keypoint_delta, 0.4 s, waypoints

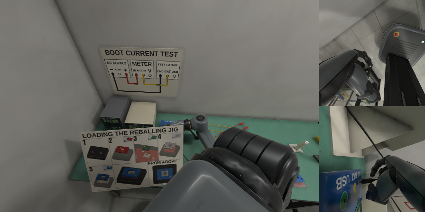R 24 603 404, -67 59 45, -71 -35 -61, 9, tips 17 29 108, 25 64 109, 6 44 72, -13 40 65. L -201 721 -197, 92 39 -4, 38 -85 36, 29, tips 17 -15 108, 27 -77 109, 6 -44 75, -13 -40 67. Base. Head -43 45. Camera 1446, 0 70 71, 100 0 0

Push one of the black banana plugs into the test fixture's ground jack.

R496490500503502505497499499t500499500i500501500m500499505r500501502 L500500500501497502497504499t500500500i500500500m500500500r500501500 B500500500 E501500
